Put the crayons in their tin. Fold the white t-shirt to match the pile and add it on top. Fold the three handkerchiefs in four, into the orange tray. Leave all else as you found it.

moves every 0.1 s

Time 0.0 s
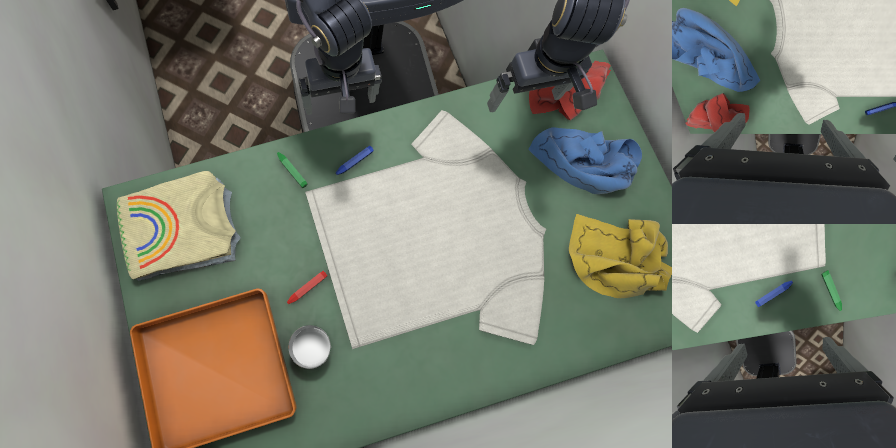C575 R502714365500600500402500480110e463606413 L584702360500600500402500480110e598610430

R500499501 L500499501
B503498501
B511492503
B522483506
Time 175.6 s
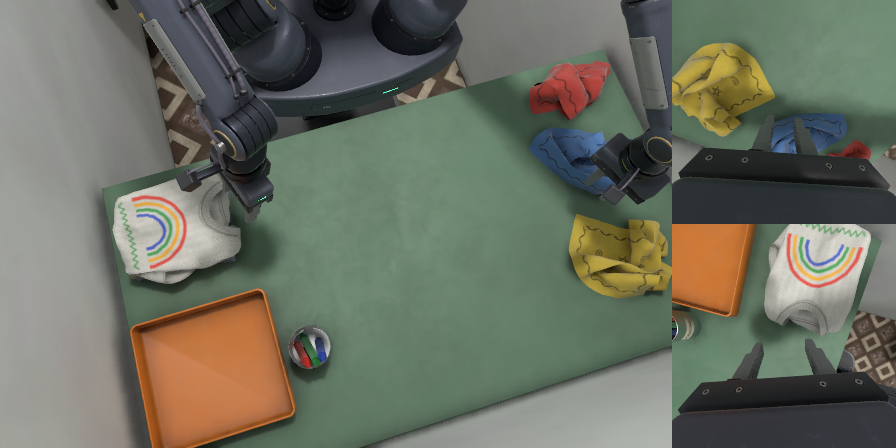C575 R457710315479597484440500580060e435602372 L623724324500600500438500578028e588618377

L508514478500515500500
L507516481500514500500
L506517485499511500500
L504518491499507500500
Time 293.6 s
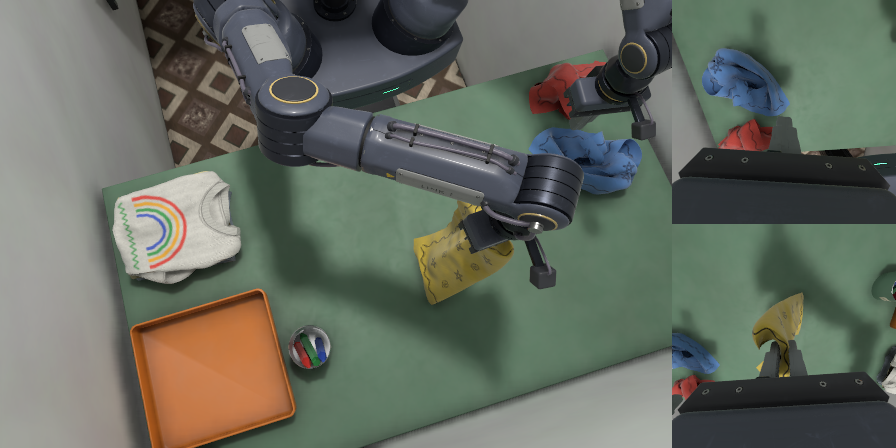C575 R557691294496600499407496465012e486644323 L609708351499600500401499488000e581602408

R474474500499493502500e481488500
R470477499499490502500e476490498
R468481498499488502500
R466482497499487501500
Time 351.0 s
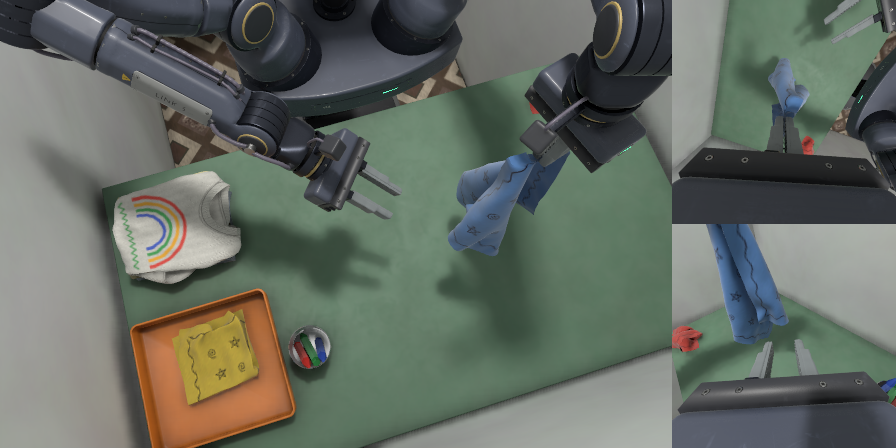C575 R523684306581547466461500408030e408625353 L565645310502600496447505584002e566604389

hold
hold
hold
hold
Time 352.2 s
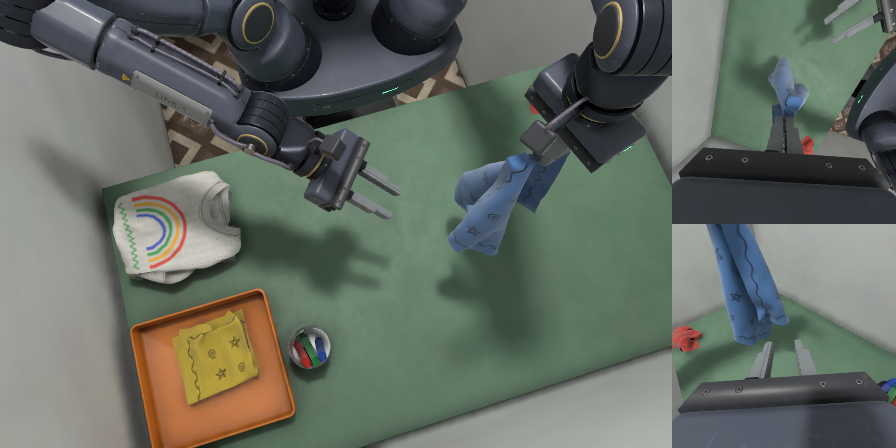C575 R523684306581547466461500408030e408625353 L565645310502600496447505584002e566604389

hold
hold
R501500500500499500500 L500499502501498500500
R501500499500498500500 L500499502501495500500
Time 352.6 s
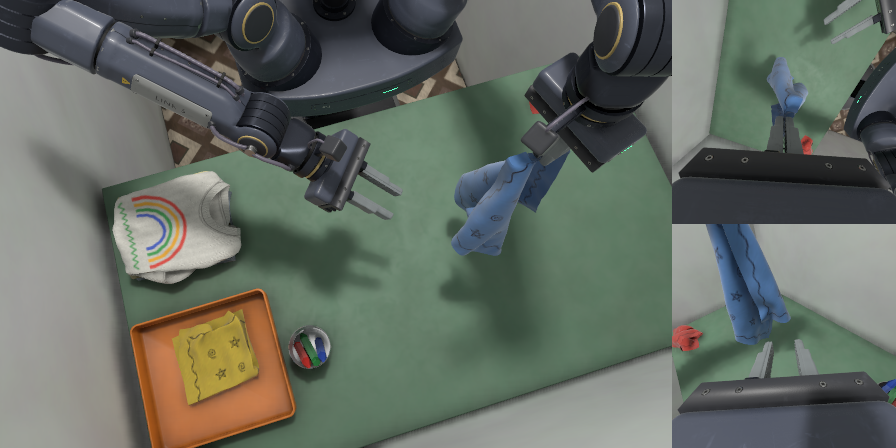C575 R523684306582547467462500407030e407627352 L565645310502600497445504583002e565604389

R500500498500498500500 L499500501501494501500
R499500498500497500500 L499499501501492502500
R500500497500496500500e484537482 L500499501501490502500
R500500496500496500500e487536483 L500500501502489502500
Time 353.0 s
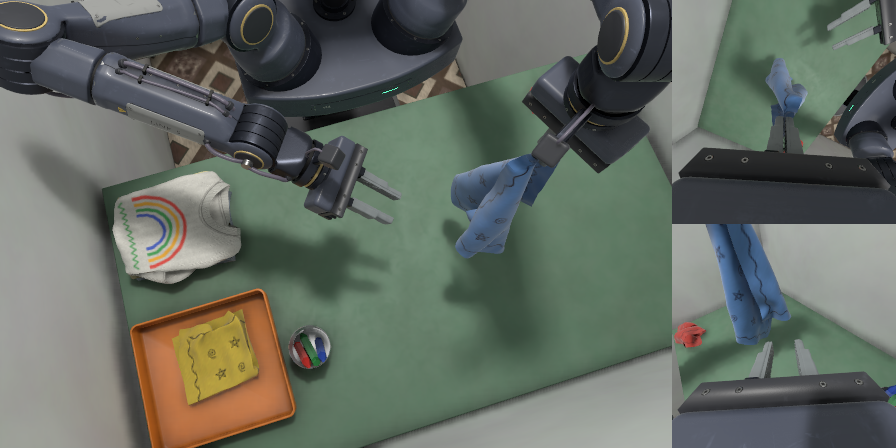C575 R523684304583547471467500406030e401639345 L564645310500600499434501575002e565605387

R500500496500496500500 L500500501502488502500
R500500496500496500500 L500499501502488502500e495502495
R500500497499495500500 L500499501502488502500
R500500497500495500500 L499499501502488502500
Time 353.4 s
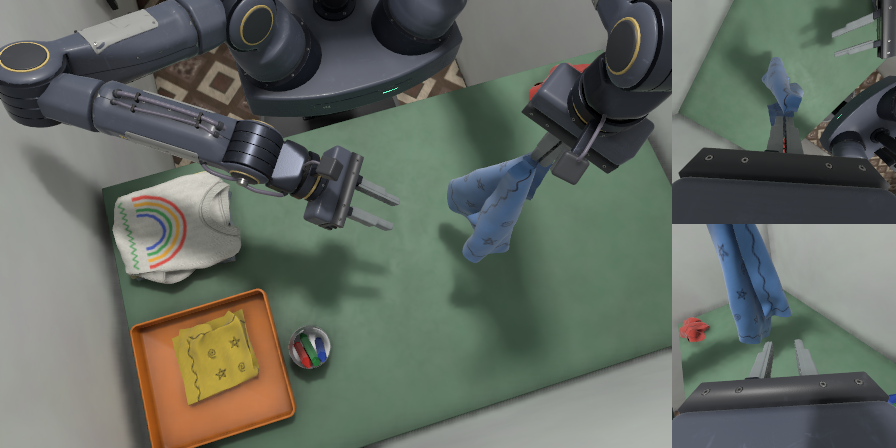C575 R522685302585547477474500404030e398652340 L564645310497600502421497561002e563606385

R500500497500496500500 L500500501502488503500
R500500496500496500500 L500500502502489503500
R501500496500496500500 L500499502502489503500
R501500496500495500500 L499499501502489504500
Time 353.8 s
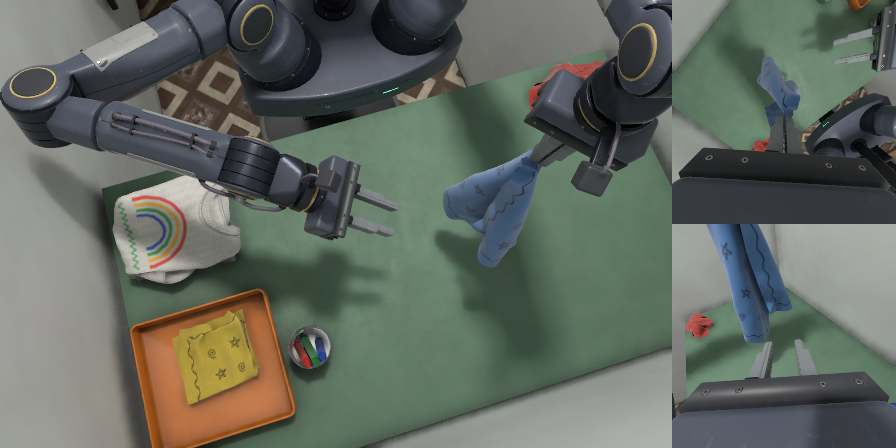C575 R522685300587547482480500402030e398661336 L564645310492600504412491547002e564606384

R501500496500494500500 L500500501502491505500
R502500495500494500500 L500500501503492507500
R503501494499494500500 L499499501503492508500
R504501494499493500500 L499499501503493509500
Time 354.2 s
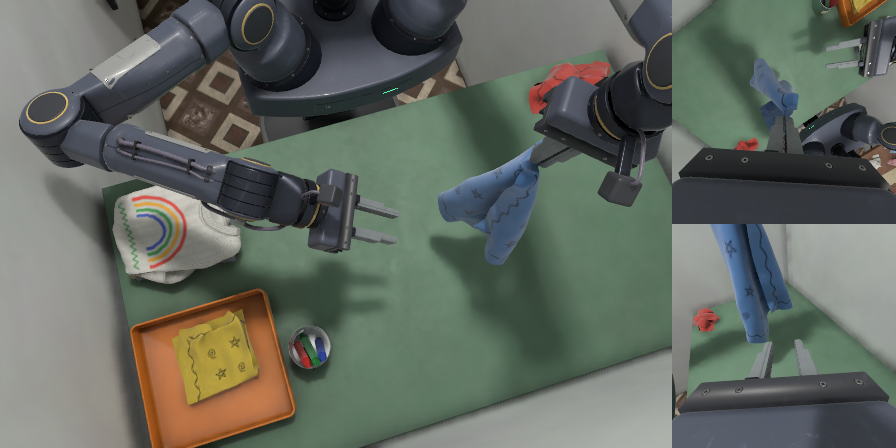C575 R523686297588547491490500401030e400670332 L563645310481598507408480534002e566608381

R504500494500493500500 L499499502503493510500
R504500494500493500500 L500500501503493510500
R504500495500493500500 L500499501503494510500
R503500494500494500500 L499499501503494510500
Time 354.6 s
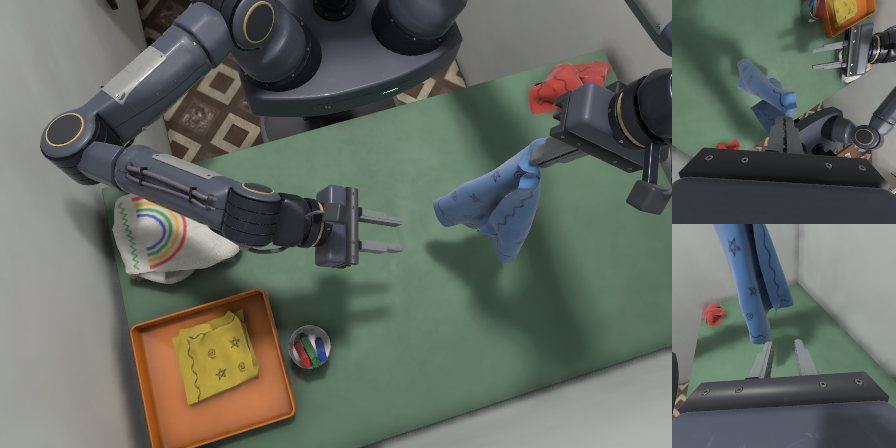C575 R525686294588547500500500400030e404676327 L563645309465593509410464524002e569609380

R503500495500494500500 L499499501503494509500
R503501496500494500500 L500500502502495508500
R503500497500495500500 L500500502501496506500
R502500498 L500499501501497504500
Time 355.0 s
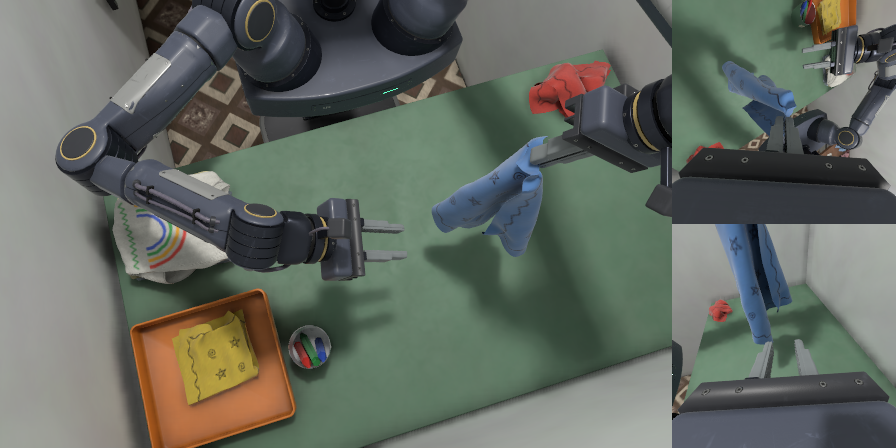C575 R526686292588547508508500400030e408680324 L563645309455589508413454516002e572610380

R501499499500499500500 L499499501501498503500
hold
R500499501
hold
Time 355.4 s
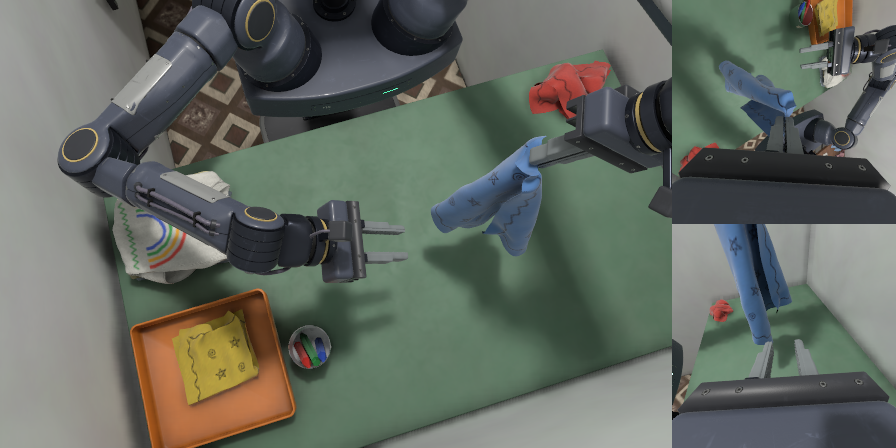C575 R526686291588547508509500400030e409680324 L562645309453588508413452515002e573610379

hold
hold
hold
hold
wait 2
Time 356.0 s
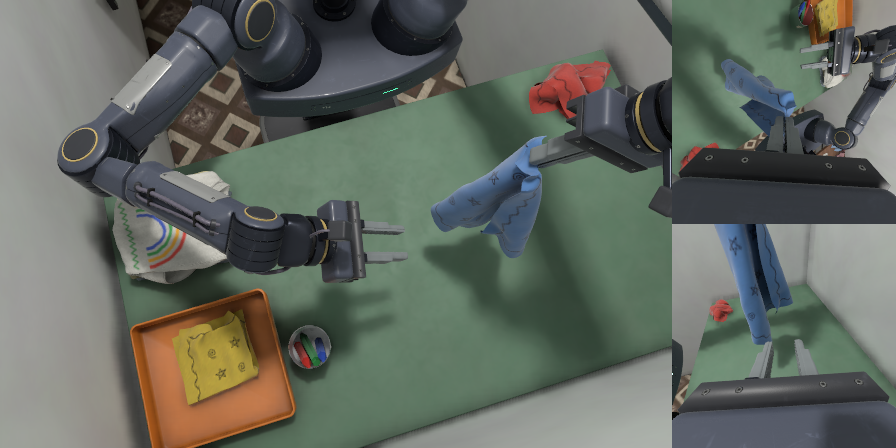C575 R526686291588547508509500400030e408680324 L562645309453588508413453515002e573610379

hold
hold
hold
hold
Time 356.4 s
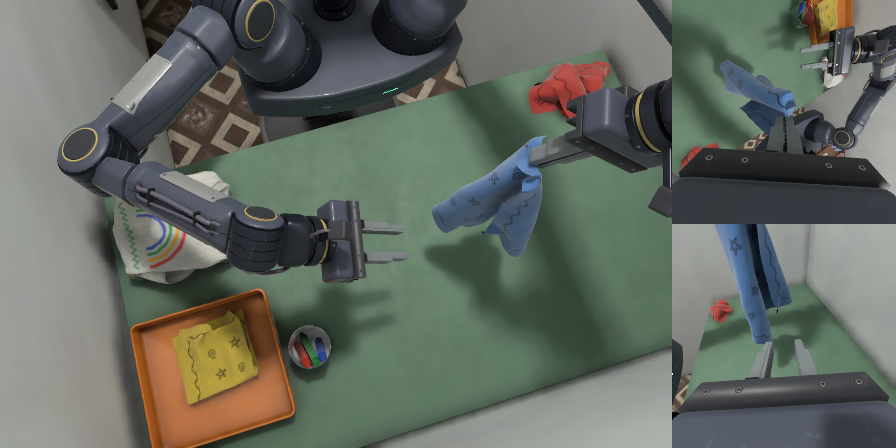C575 R526686291588547508509500400030e408680324 L562645309453588508413453515002e573610379

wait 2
R503500501500499500506
R507501501500498500500
R513501502500496500500
R517501502500495499500e517507489
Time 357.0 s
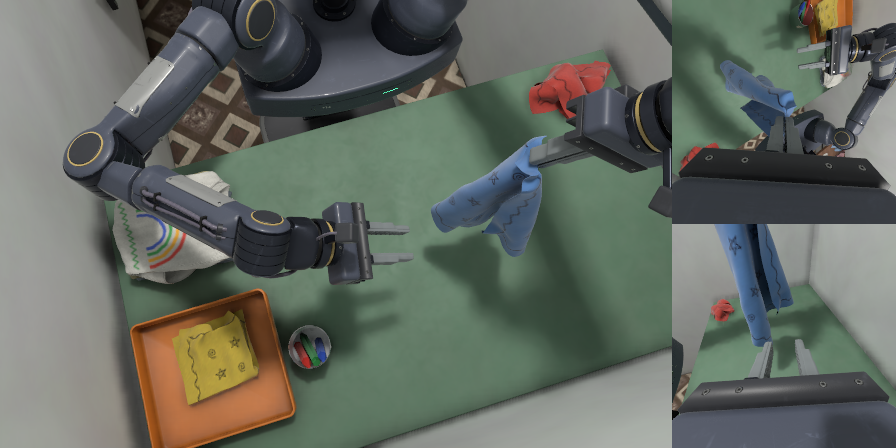C575 R529687292588547511512500401036e411681322 L562645309453588508413453515002e573610379

R521502502500495499500e520509488
R523503502500494499500e525508486
R524503503500493499500e525506487
R524503502500494499500e526507488
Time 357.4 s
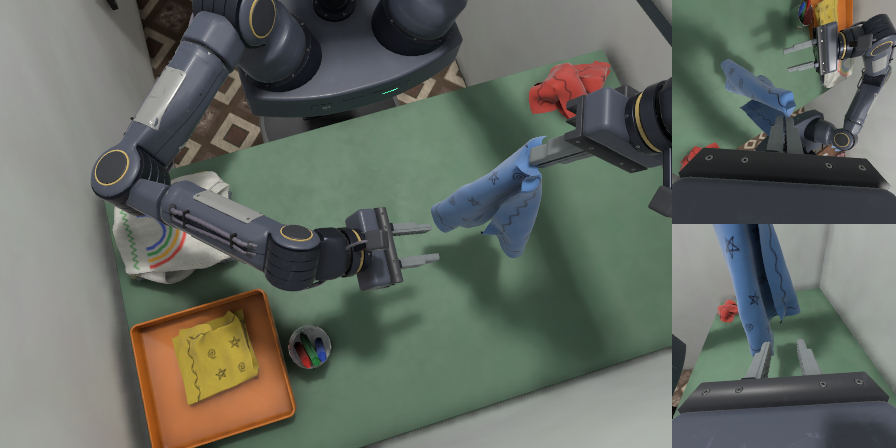C575 R539689292587545520522501402036e421684316 L562645309453588508413453515002e573611379

R523502502500495499500
R523503503500495499500
R523503505500496498500
R523503506500497498500
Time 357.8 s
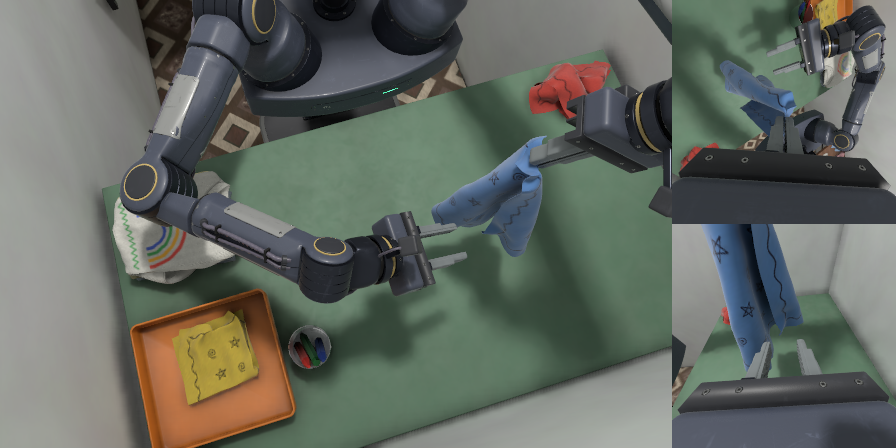C575 R549690293586543526529500404036e432686312 L562645309453588508413453515002e573610379

R522503507500498498500
R522503507500499498500
R522504507501499498500
R522504508501499498500
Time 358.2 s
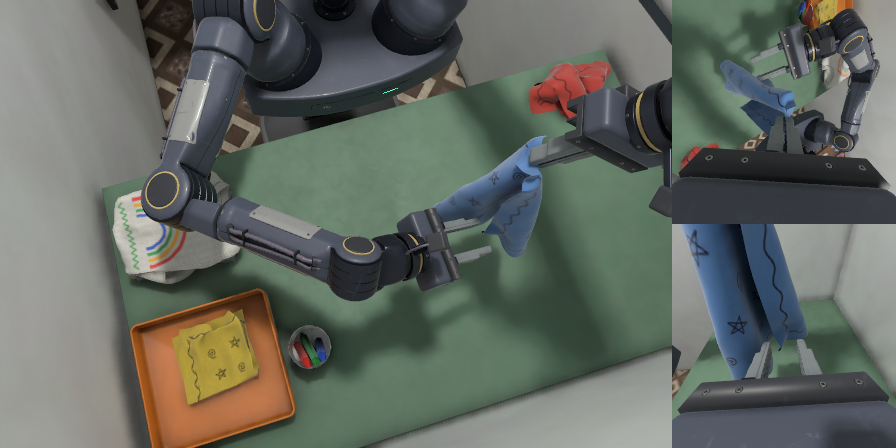C575 R558692295587541529531500405036e439688310 L562645309453588508413453515002e573610379

R520503508500499498500e517507497
R518502506500499498500e516509498
R513501504
R508501503500500499500
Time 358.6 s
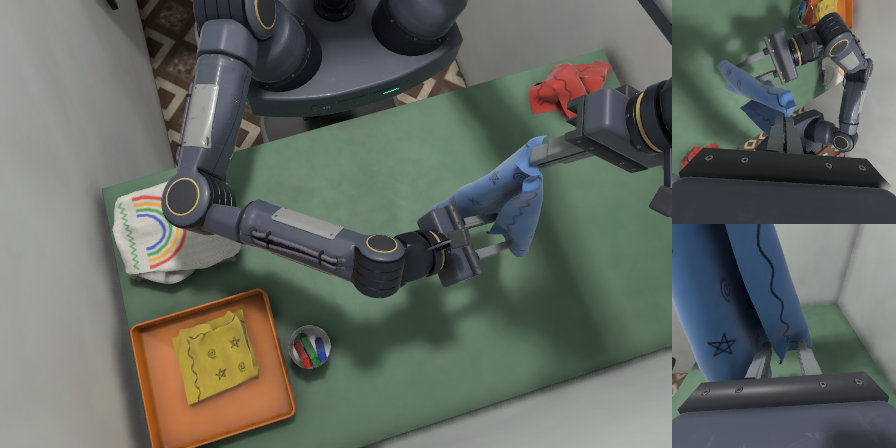C575 R567693298587538531533500406036e446691309 L563645309453588508413453515002e573611379

R503500503
hold
hold
hold
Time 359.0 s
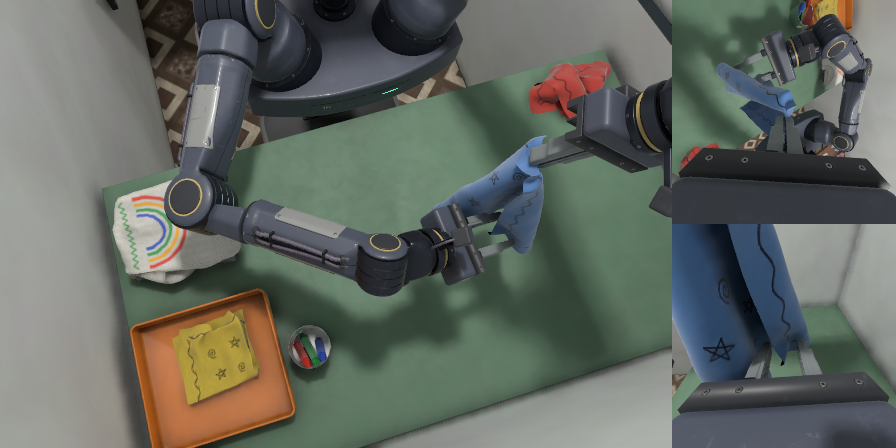C575 R568694299587538531533500406036e446691309 L563645309453588508413453515002e573611379

R500499501
hold
hold
hold
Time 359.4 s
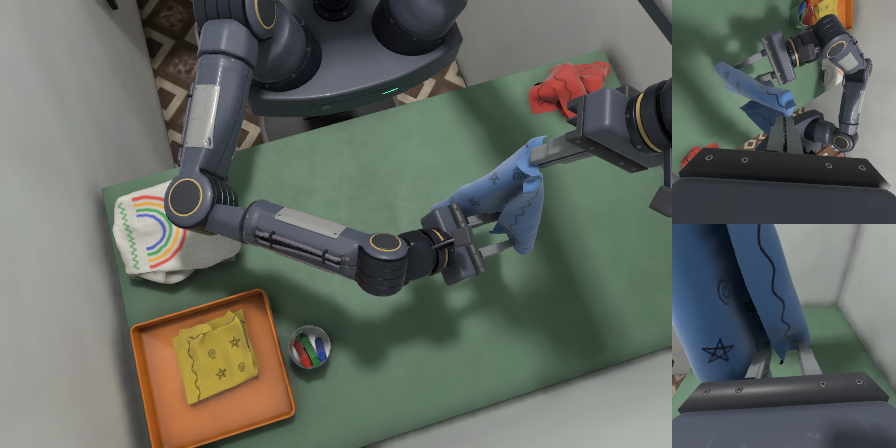C575 R568694299587538531533500406036e446691309 L563645309453588508413453515002e573611379

hold
R500499501500500500493
hold
hold
hold
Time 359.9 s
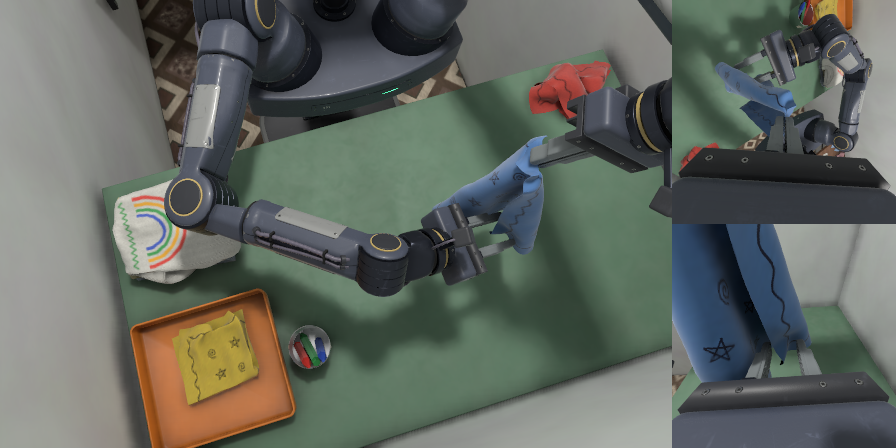C575 R568693299587538531533500406029e446691309 L563645309453588508413453515002e573611379

R499499501500500500493
hold
R500499501500500500493
hold
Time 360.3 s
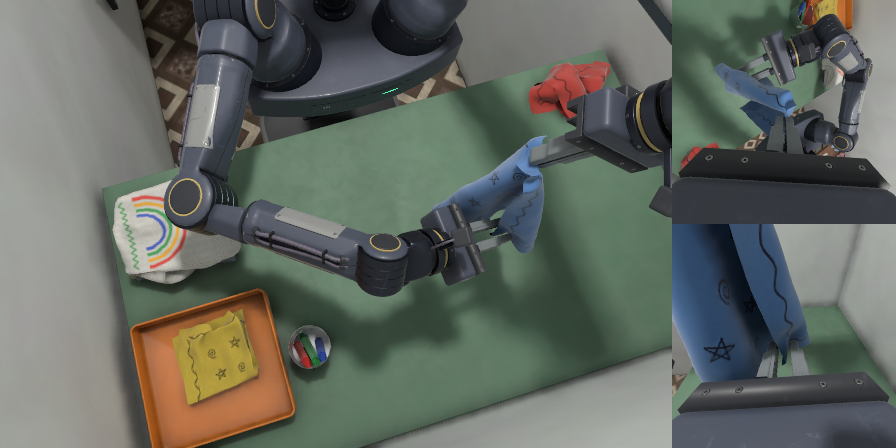C575 R568693299587538531533500406015e446691309 L563645309453588508413453515002e573611379

R500500501500500500494
hold
R499499501500500500497
hold
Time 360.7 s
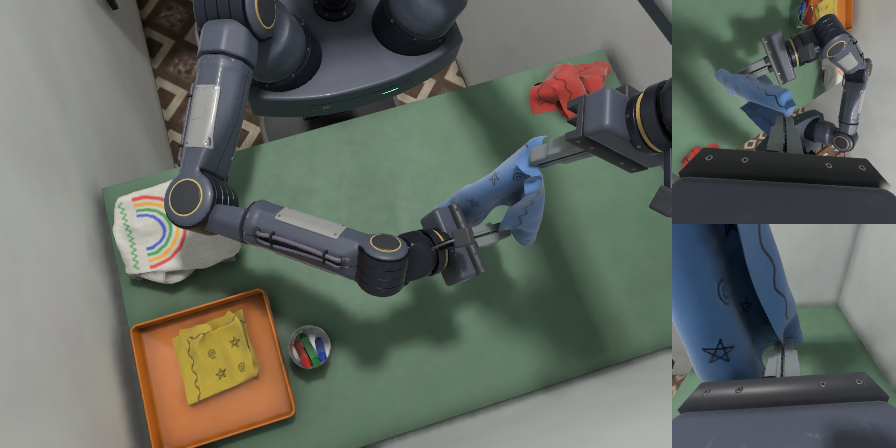C575 R568694299587538531533500406002e446691309 L563645309453588508413453515002e573611379

R500499501500500500497
hold
hold
R499500501500500500504
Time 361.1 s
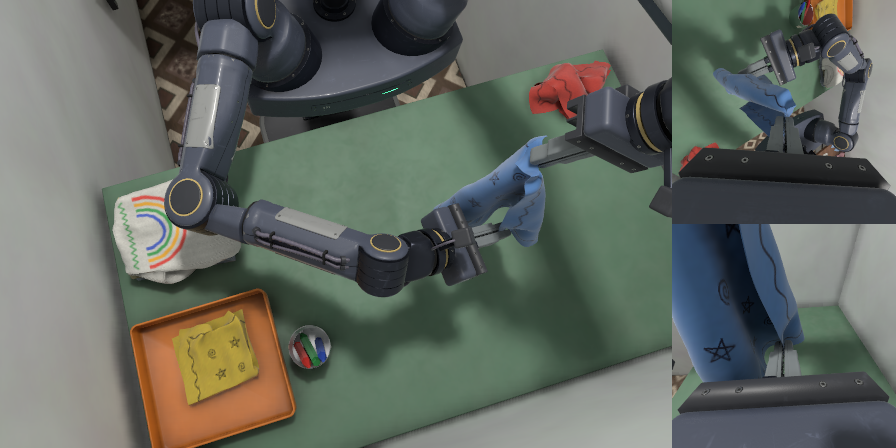C575 R568693299587538531533500406002e446691309 L563645309453588508413453515002e573611379

hold
R500499501
hold
hold
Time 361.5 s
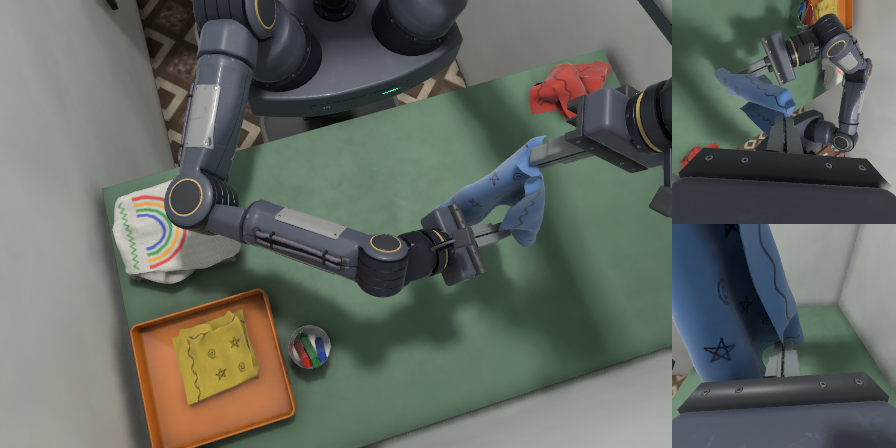C575 R568693299587538531533501406002e446691309 L563645309453588508413453515002e573611379

hold
hold
hold
hold
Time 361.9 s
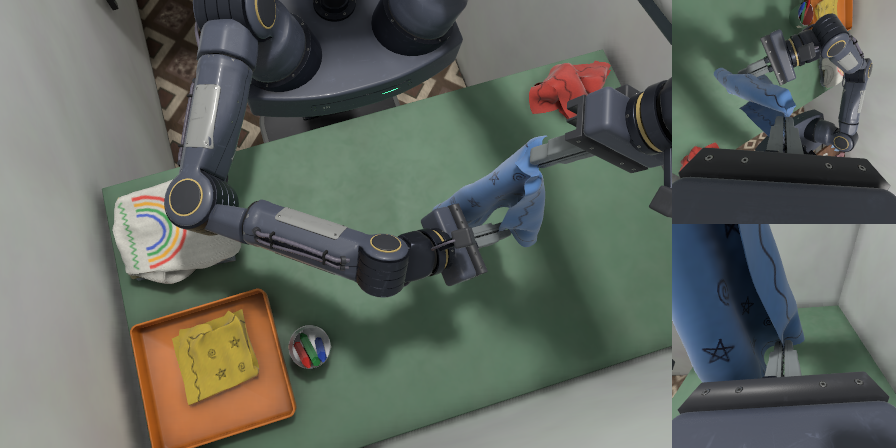C575 R568693299587538531533501406002e446691309 L563645309453588508413453515002e573611379

hold
R496499501499500501500 L501501502499501498500
R493498500498500504500 L503503503499503496500
R487496499498501507500 L505506504498505493500
R482496498497501510500 L507510505497507490500
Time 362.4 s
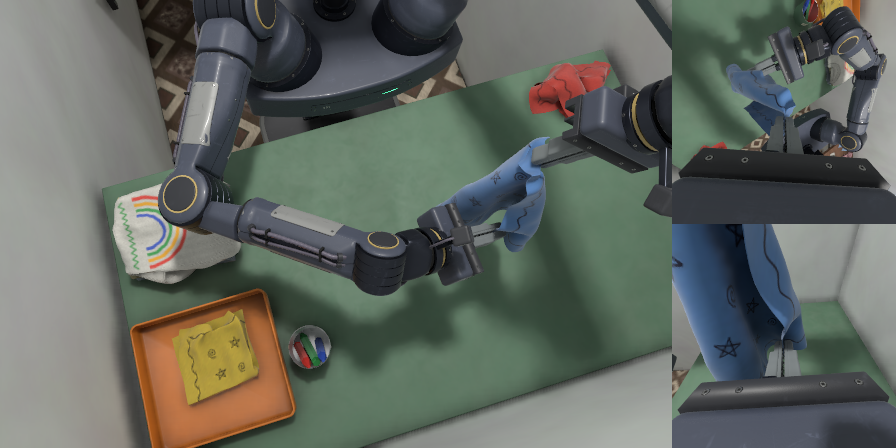C575 R565693298585543529532500405002e444686309 L564647310459591509411458520002e572610380

R478495497496501512500 L508511506496509489500
R477494497496501514500 L509512506495510487500
R477495497496501514500 L509512506495509487500
R477494498495501513500e496475503 L510513506495509487500
